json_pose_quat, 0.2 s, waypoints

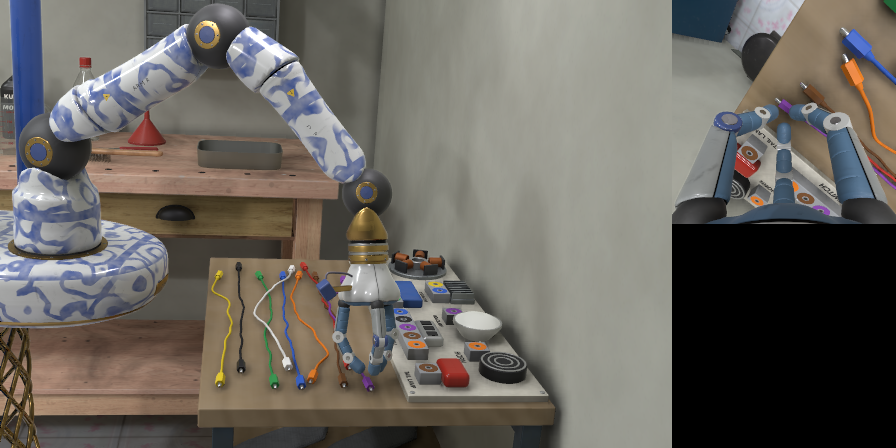R 608 -147 37, 11 -27 -96, -36 89 -29, 16, tips 0 -16 146, 14 8 147, -14 8 146. Base. Camera 665 -1264 562, -10 96 -27, 99 13 6
{"arm": {"position": [0.608, -0.147, 0.037], "rotation": [0.030, -0.190, 0.971, -0.143], "gripper": 0.016, "thumb": [0.000, -0.016, 0.146], "index": [0.014, 0.008, 0.147], "middle": [-0.014, 0.008, 0.146]}, "base": [0.000, 0.000, 0.000]}

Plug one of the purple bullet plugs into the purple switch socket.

{"arm": {"position": [0.606, -0.135, 0.038], "rotation": [0.024, -0.195, 0.974, -0.112], "gripper": 0.022, "thumb": [0.000, -0.019, 0.147], "index": [0.016, 0.010, 0.147], "middle": [-0.016, 0.009, 0.147]}}
